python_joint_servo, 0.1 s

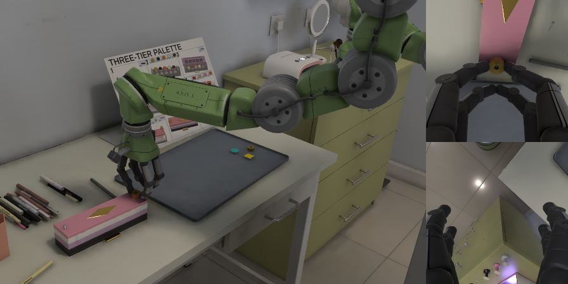R joints 10 -38 94 51 128 137 65, 436 -259 203, 0 0 -100, 60 80 0, 126, tips 18 -74 147, 18 74 147, -18 74 147, -18 -74 147. L joints 36 -1 50 43 42 -115 -161, 457 450 71, 2 -7 -100, 96 29 0, 17, tips 19 16 147, 18 -18 146, -18 -8 143, -18 5 143. Torso joints 757. Base. Camera -418 964 695, 69 -57 -44, -61 -79 6
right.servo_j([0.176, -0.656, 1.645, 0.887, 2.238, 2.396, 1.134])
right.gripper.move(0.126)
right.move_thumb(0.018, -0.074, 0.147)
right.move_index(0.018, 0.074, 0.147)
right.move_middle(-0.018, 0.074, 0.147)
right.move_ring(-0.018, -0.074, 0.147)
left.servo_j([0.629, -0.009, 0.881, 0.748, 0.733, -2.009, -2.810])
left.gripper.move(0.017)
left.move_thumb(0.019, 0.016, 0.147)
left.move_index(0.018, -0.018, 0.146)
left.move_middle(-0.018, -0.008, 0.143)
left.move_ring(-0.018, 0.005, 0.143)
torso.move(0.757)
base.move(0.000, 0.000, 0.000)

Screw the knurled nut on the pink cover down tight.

left.servo_j([0.629, -0.012, 0.899, 0.727, 0.724, -1.986, -2.639])
left.gripper.move(0.019)
left.move_thumb(0.019, 0.017, 0.146)
left.move_index(0.018, -0.019, 0.146)
left.move_middle(-0.018, -0.009, 0.143)
left.move_ring(-0.018, 0.007, 0.143)
